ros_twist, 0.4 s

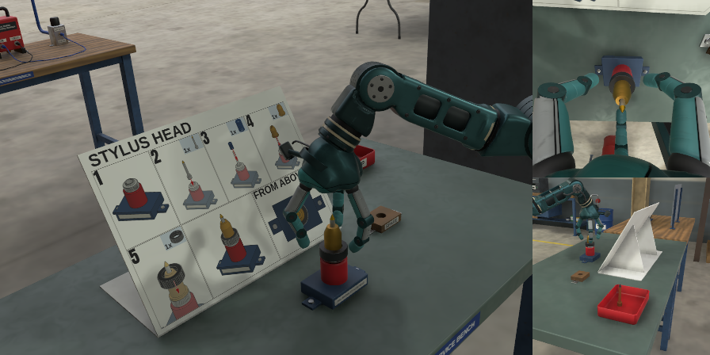R 475 403 967, 0 1 -100, -50 -87 -1, 73, tips 0 -46 152, 39 23 152, -37 22 152. Camera -38 997 1448, 67 -60 -43, -70 -71 -8

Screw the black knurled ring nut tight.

twist: {linear: {x: -0.011, y: -0.015, z: 0.184}, angular: {x: 0.07, y: -0.06, z: 0.00}}
gripper: {position: 0.090}
thumb: {thumb_x: 0.000, thumb_y: 0.000, thumb_z: 0.000}
index: {index_x: -0.007, index_y: -0.004, index_z: 0.003}
middle: {middle_x: -0.002, middle_y: 0.003, middle_z: -0.002}
